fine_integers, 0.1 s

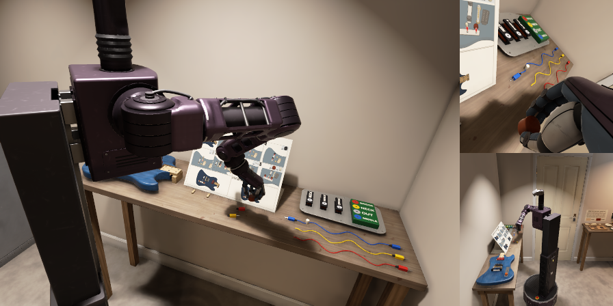R 450 -13 120, 0 0 -100, 76 -65 0, 17, tips 13 25 104, 20 54 105, 5 54 105, -8 35 48, -18 34 43. Base. Camera -47 -600 657, 50 75 -44, 85 -52 7
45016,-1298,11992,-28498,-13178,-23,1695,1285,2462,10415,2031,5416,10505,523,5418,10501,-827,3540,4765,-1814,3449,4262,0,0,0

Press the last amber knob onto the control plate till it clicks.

45036,-1344,11993,-28493,-13182,-18,202,1360,3497,10095,1927,4816,10335,513,4929,10323,-841,3468,4842,-1783,3454,4250,-87,86,294
